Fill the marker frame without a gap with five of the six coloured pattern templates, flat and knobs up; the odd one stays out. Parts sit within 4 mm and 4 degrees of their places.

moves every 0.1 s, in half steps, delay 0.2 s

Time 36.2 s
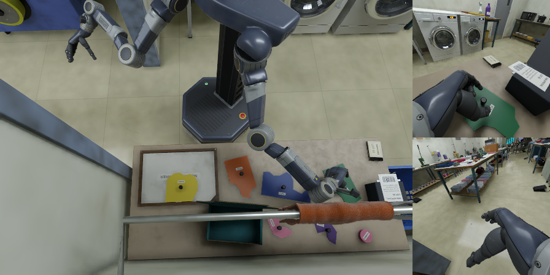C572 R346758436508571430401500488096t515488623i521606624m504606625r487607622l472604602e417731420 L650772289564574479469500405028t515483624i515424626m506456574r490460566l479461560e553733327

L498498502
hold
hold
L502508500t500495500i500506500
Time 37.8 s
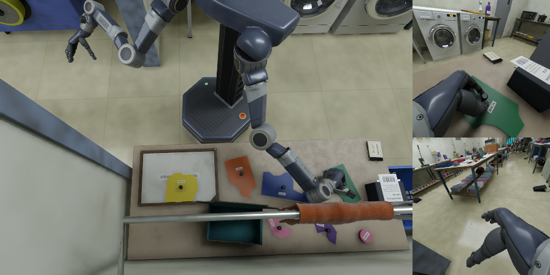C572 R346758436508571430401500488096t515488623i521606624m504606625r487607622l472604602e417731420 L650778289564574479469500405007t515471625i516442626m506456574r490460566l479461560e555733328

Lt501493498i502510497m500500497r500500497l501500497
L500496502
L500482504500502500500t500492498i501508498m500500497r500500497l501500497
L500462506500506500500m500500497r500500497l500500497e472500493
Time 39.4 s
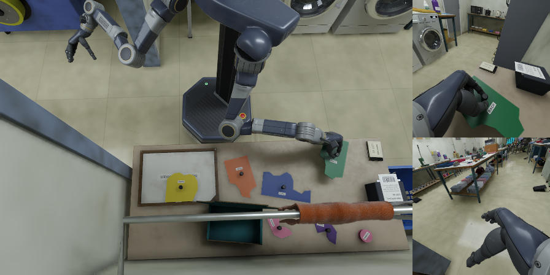C572 R346758436508571430401500488096t515488623i521606624m504606625r487607622l472604602e417731420 L636763320538574444417501444005t515470624i516444626m506456564r490458558l478459553e524757351

L422500506500538502500
L420502500500538502500e489530603
L420500496500538502500e469508564
L420500494500538502500e449490528
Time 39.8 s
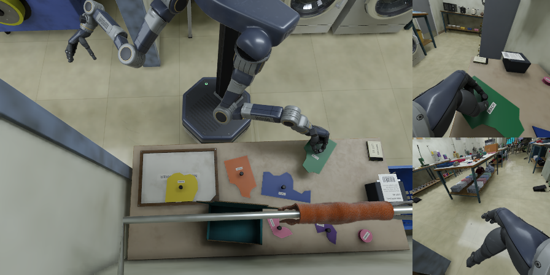C572 R346758436508571430401500488096t515488623i521606624m504606625r487607622l472604602e417731420 L618762322521574436405501470005t515470624i516444626m506456564r490458558l478459553e520766374

L418504492502538502500e443482517
L419502490502538502500e447480517
L420500492500538502500
L420500492500540502500
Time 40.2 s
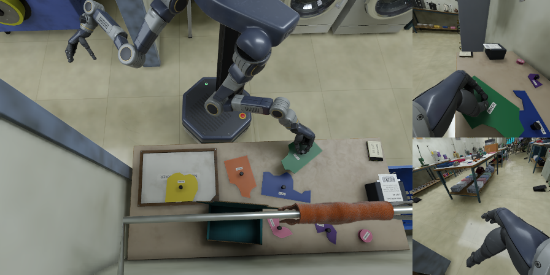C572 R346758436509571430401500488096t515488623i521606624m504606625r487607622l472604602e417731420 L601762320504574433400501495005t515470624i516444626m506456564r490458558l478459553e511764378

L417502490500540502500
L417500490500538500500t503492498r500499499
L417500490502538500500
L417500488502538500500
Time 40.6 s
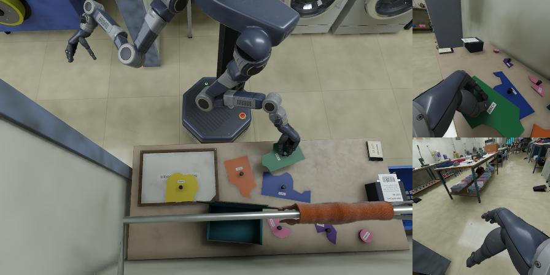C572 R346758436509571430401500488096t515488623i521606624m504606625r487607622l472604602e417731420 L582762318484574435403500525005t515470624i516444626m506456564r490458558l478459553e500759383

L417500488500538502500e480488533
L415500488500538502500e484490535
L415500488500538500500e486490533
L413498486500538502500e490490533
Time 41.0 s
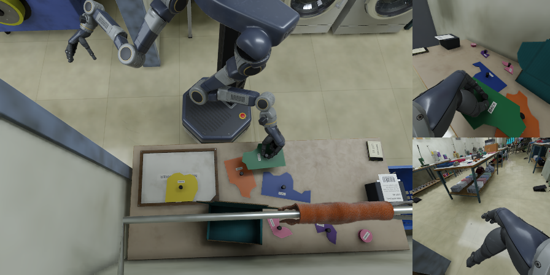C572 R346758436509571430401500488096t515488623i521606624m504606625r487607622l472604602e417731420 L560762316464575444416501554005t516470624i516444626m506456564r490457557l478459552e493754391

L413498484500538502500e495494530
L411500482500538502500e501498528
L411500480500538500500t500493498
L411498480500538500500
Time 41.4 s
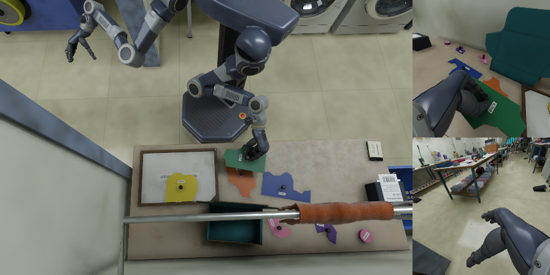C572 R346758436509571430401500488096t515488623i521606624m504606625r487607622l472604602e417731420 L539762313449574457435500576005t516470624i516444626m506456564r490457557l478459552e491753398

L411498478500538502500
L409498476500538502500
L409498474498538500500e532524500
L409498472498538500500e548532494
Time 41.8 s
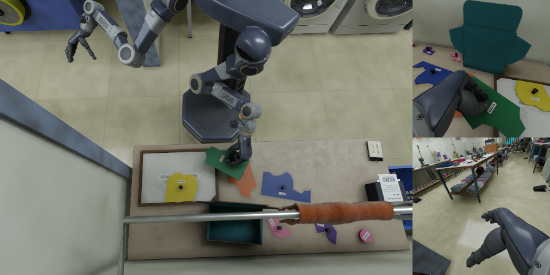C572 R346758436509571430401500488096t515488623i521606624m504606625r487607622l472604602e417731420 L521762309440574472457500590006t515470624i516444626m506456564r490457557l478459552e493754400

L407498472500536502500e545532480
L407498470500536502500e526520463
L404498468500538502500e504504452
L404498466500538502500e481490445
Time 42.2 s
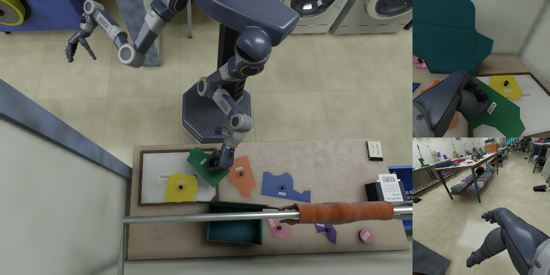C572 R346758436509571430401500488096t515488623i521606624m504606625r487607622l472604602e417731420 L499762304434574490485500599006t515470624i516444626m506456564r490457557l478459552e502760398

L402498467498536502500e467478443
L400496467498536502500e461472444
L398496467498536502500e461466442
L398498465498536500500e463462440
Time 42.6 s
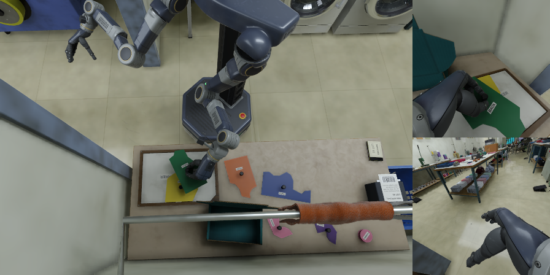C572 R346758436509571430401500488096t515488623i521606624m504606625r487607622l472604602e417731420 L477762298434574510514500599006t515470624i516444626m506456564r490457557l478459552e499759387

L398504465500536500500e469460439
L398510465500534502500e475458439
L410520468498530502500e483464447
L427532473498524502500e492472456
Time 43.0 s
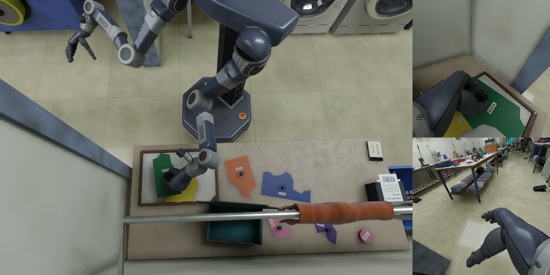C572 R346758436509571430401500488096t515488623i521606624m504606625r487607622l472604602e417731420 L453764291440574529542499591006t515470624i516444626m506456564r490457557l478459552e492751374

L453536482498514502500e499484470
L482534491498506502500e503496486
L498522496
hold
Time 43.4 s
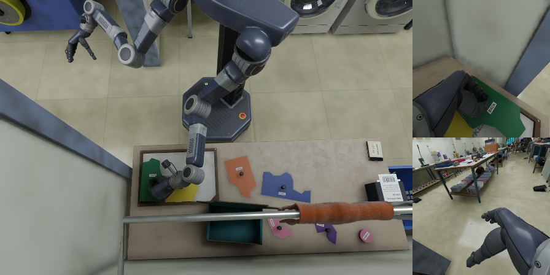C572 R346758436509571430401500488096t515488623i521606624m504606625r487607622l472604602e417731420 L439772287445574538557500582006t515470624i516444626m506456564r490457557l478459552e490745364

hold
L502498500
hold
hold
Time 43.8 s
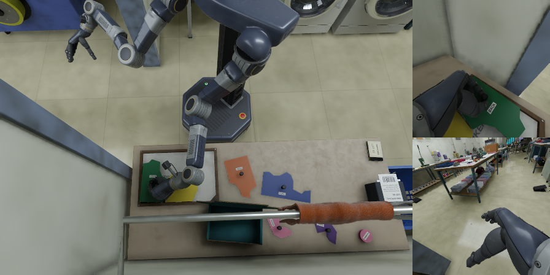C572 R346758436509571430401500488096t515488623i521606624m504606625r487607622l472604602e417731420 L439773287445574538556500583006t515470624i516444626m506456564r490457557l478459552e490745364

L504498500500502500500
hold
hold
Lt501492498
hold
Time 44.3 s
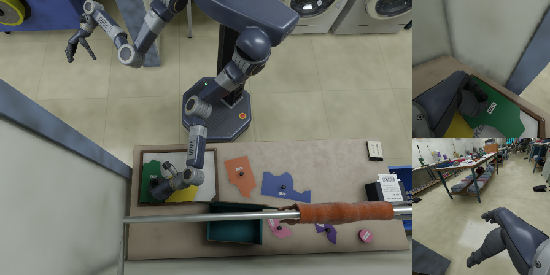C572 R346758436509571430401500488096t515488623i521606624m504606625r487607622l472604602e417731420 L439774287445574538557500582006t515470624i516444626m506456564r490457557l478459552e490745364

hold
hold
hold
hold
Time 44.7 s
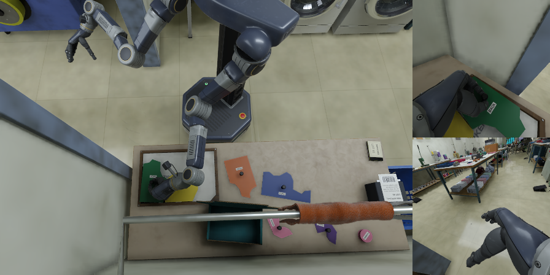C572 R346758436509571430401500488096t515488623i521606624m504606625r487607622l472604602e417731420 L439774287445574538557500582005t515470624i516444626m506456564r490457557l478459552e490745364

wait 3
L504500500498496502500
L504500500496492504500
L502500502496492504500
L502500502496492504500
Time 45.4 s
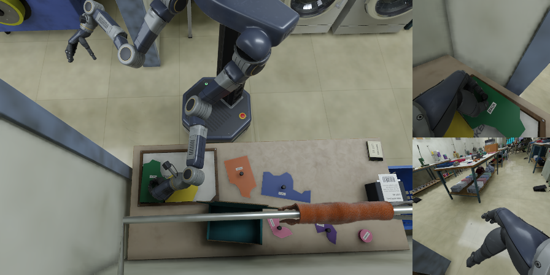C572 R346758436509571430401500488096t515488623i521606624m504606625r487607622l472604602e417731420 L440774286444574537556501583005t515470624i516444626m506456564r490457557l478459552e490746364

L502504502
L502506502
L502506500
L502506500
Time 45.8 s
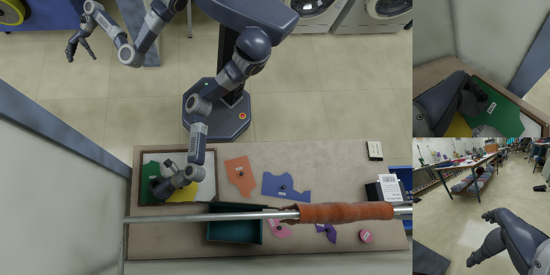C572 R346758436509571430401500488096t515488623i521606624m504606625r487607622l472604602e417731420 L440774286440573532551504586005t515470624i516444626m506456564r490457557l478459552e491748368

L502506500
L502506502
L502504502
hold
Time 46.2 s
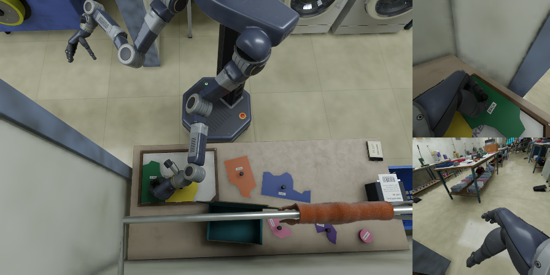C572 R346758436509571430401500488096t515488623i521606624m504606625r487607622l472604602e417731420 L440776286440574532552504586005t515470624i516444626m506456564r490457557l478459552e491748368

L502500500
hold
hold
hold
L500498502t501496499i501504499
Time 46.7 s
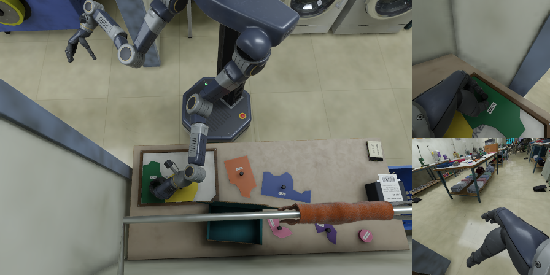C572 R346758436509571430401500488096t515488623i521606624m504606625r487607622l472604602e417731420 L440777286440573532551504586005t515470624i516444626m506456564r490457557l478459552e491748368

Lt500501500i500501500
L502496502t500502500i500499500
L502492500t500503500i499497500
L502478500t500503500i499496500
L506462502500498500500t500507500i499488499m500500502r500500502l500500502
L524450507500494500500t500514500i499482499r500502504l500500503
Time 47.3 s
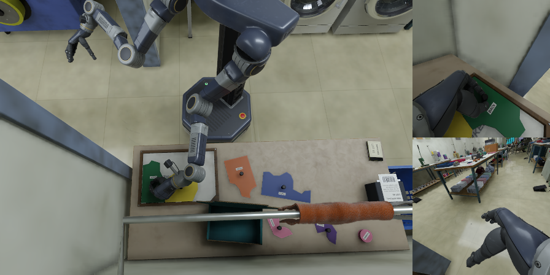C572 R346758436509571430401500488096t515488623i521606624m504606625r487607622l472604602e417731420 L440776286440573532552504586010t515473624i516442626m506456564r490457557l478459552e491748368

L547442510500488500500t500510500i500485499m500501507r500501504l500501503
L577456514502484500500t500503500i500492500r500499504l500500503e503510518
L601476517502482498500m500500506r500499503l500500502e513518521
L611490519502480498500m500499504r500500502l500500502e523526523
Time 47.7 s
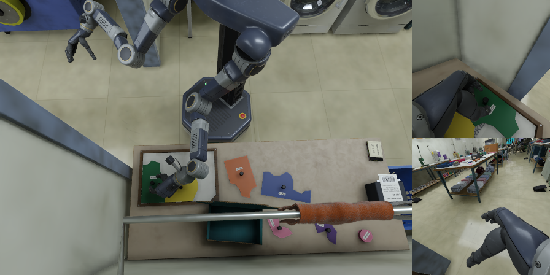C572 R346758436509571430401500488096t515488623i521606624m504606625r487607622l472604602e417731420 L447765288438574528546504589029t515484624i515425625m506457569r490459561l478460555e491749371

L611498523502480500500e527530523
L611502527502480500500m500500501r500501501e529530523
L610502533502480498500r500501501l501500501e531528525
L606502541502482498500r500501501e533528528
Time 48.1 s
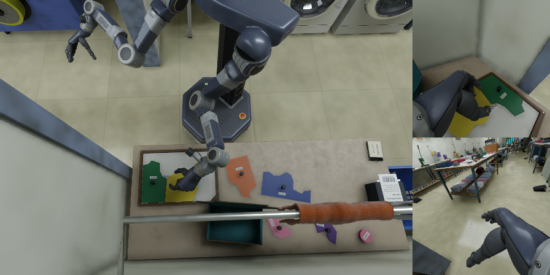C572 R346758436509571430401500488096t515488623i521606624m504606625r487607622l472604602e417731420 L471763292435574519531503595028t515482624i515424626m506456574r490458564l478460558e496755376

L604504545502482498500r500501501l500501501e535528530
L606504535502482498500r500501501l500501501
L609502519502482500500
L612502507502482500500r500500501
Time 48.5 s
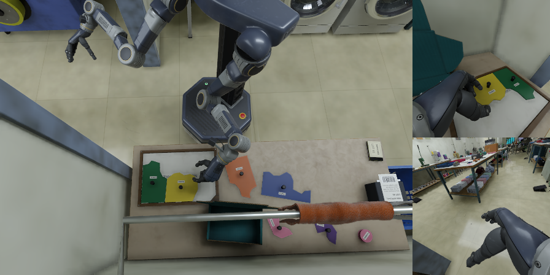C572 R346758436509571430401500488096t515488623i521606624m504606625r487607622l472604602e417731420 L494763300434575509516502599028t515482624i515424626m506456574r490460565l478460559e504761382

L614504501502484498500
L614506497502484498500
L610508495502484500500e523496445
L598514495500486500500e524496451
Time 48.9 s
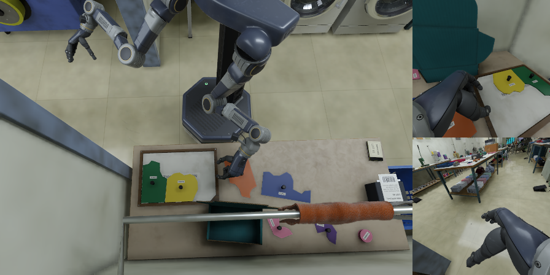C572 R346758436509571430401500488096t515488623i521606624m504606625r487607622l472604602e417731420 L519764301435576501502501600028t515482624i515424626m506456574r490460566l478461559e511763374

L584524496500490498500e526498467
L552530498500494498500e518502489
L522530499
L506520502500498500500
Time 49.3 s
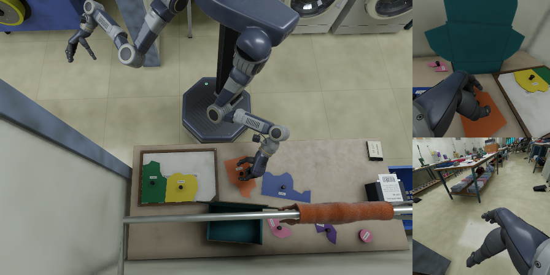C572 R346758436509571430401500488096t515488623i521606624m504606625r487607622l472604602e417731420 L537767299435576496494500600028t515482624i515424626m506456574r490460566l478461559e515762367

hold
hold
hold
L498512498t500495500i500506500
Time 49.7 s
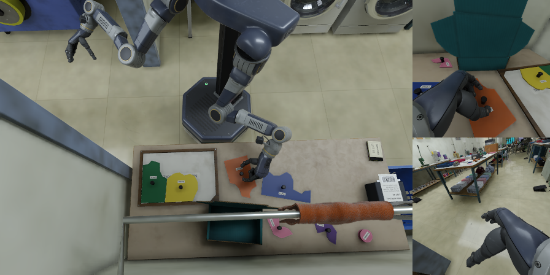C572 R346758436509571430401500488096t515488623i521606624m504606625r487607622l472604602e417731420 L540772299435576495492500600028t515482624i515424626m506456574r490460566l478461559e516763368

L496524496
L496528500t500495500i500506500
L500524502t500496500i500506500
L502516500t500496500i500506500
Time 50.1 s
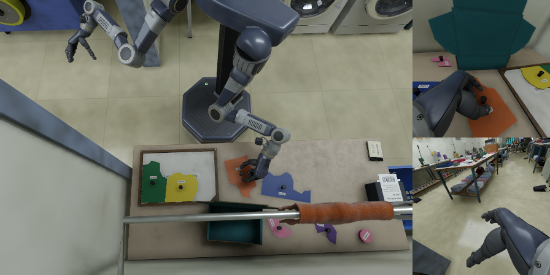C572 R346758436509571430401500488096t515488623i521606624m504606625r487607622l472604602e417731420 L539774298435576495492500600022t515479624i515428626m506457574r490460566l478461559e516763370

L502508500t500496500i500506500
Lt500496500i500506500
Lt500496500i501506500
L500500502t500495500i501506500
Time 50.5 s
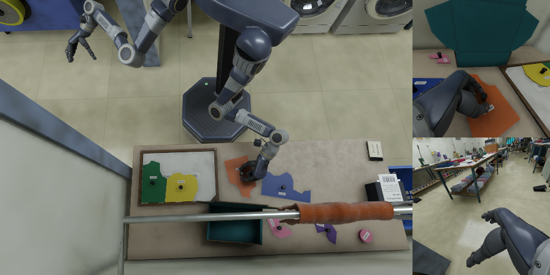C572 R346758436509571430401500488096t515488623i521606624m504606625r487607622l472604602e417731420 L539778298435576495492500600013t515474624i515435626m506457574r490460566l478461559e516764373

Lt500495500i501506500
Lt500495500i500503500
Lt500499499i500503499
Lt500495498i501507497m500500499r500500499l501500499
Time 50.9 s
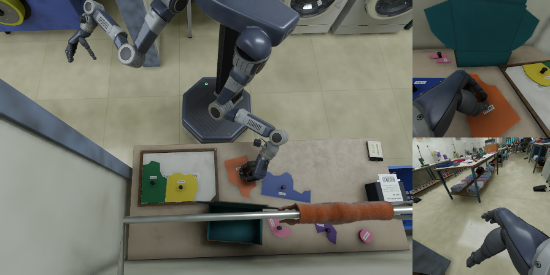C572 R346758436509571430401500488096t515488623i521606624m504606625r487607622l472604602e417731420 L539778299435576494492500600006t515469625i516441626m506457574r490460566l478461559e516764373

Lt500493498i501509497m500500497r500500497l501500497
L502496500
L502484502t501492498i501507498m500500497r500500497
L500470502m500500497r500500497l500500498
L488456503500502500500m500500497r500500497l500500498
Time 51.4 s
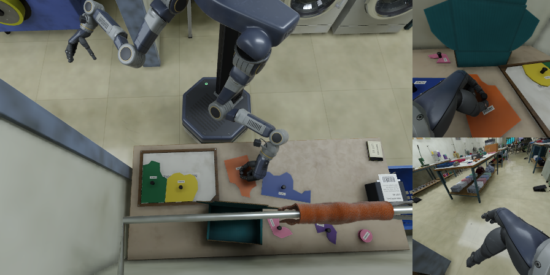C572 R346758436509571430401500488096t515488623i521606624m504606625r487607622l472604602e417731420 L539778299435576495492500600005t515469624i516443625m506456571r490460563l479461557e516764372

L468446506500506500500
L440454509500508500500m500500497r500499497l500499498
L416468512500512500500e469496529
L405482515500514500500e470498541
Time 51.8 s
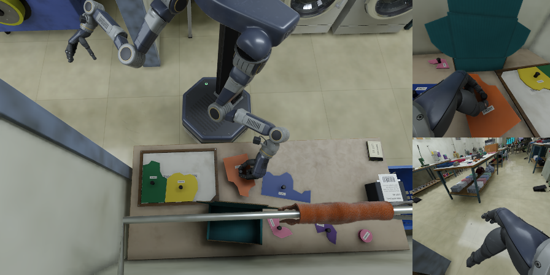C572 R346758436509571430401500488096t515488623i521606624m504606625r487607622l472604602e417731420 L534768299435576496495500600005t515469624i516443626m506456568r490460560l479461555e513763372

L403492515500514502500m500499498r499499499l500499499e474500551
L405500515500514502500e480500553
L408508512500514500500e482498551
L420520512500512500500e488500549
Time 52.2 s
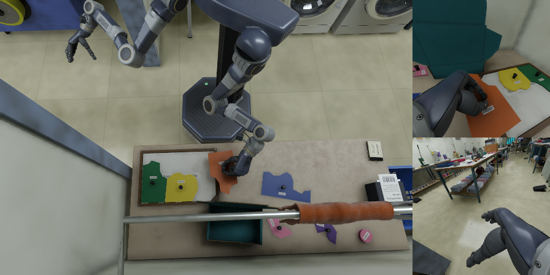C572 R346758436509571430401500488096t515488623i521606624m504606625r487607622l472604602e417731420 L515765302435576502504500600005t515469624i516443626m506456566r490459558l479459553e509763379

L438530509500508500500e494500544
L466532506500504500500e500500532
L490528502e501500520
L502516502
